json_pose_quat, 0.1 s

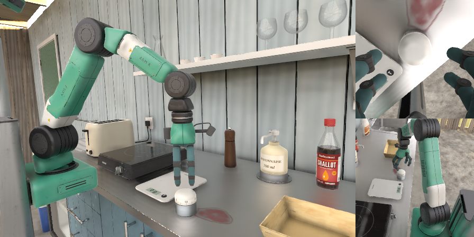R 267 -437 115, 0 0 -100, -72 -70 0, 80, tips 18 -48 146, 18 48 146, -18 48 146, -18 -48 146. Camera -161 -857 349, 70 71 -12, 71 -70 -5
{"arm": {"position": [0.267, -0.437, 0.115], "rotation": [0.002, -0.921, 0.390, 0.001], "gripper": 0.080, "thumb": [0.018, -0.048, 0.146], "index": [0.018, 0.048, 0.146], "middle": [-0.018, 0.048, 0.146], "ring": [-0.018, -0.048, 0.146]}}

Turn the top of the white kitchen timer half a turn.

{"done": true}
